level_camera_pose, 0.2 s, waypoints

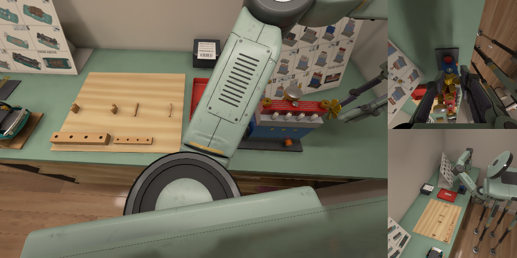R 385 315 228, -41 91 -10, -5 -14 -99, 34. Base. Head -8 61. Camera 491, 0 88 48, 100 0 0
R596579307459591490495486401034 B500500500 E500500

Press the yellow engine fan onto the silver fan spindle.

R596580307459591489496486401000
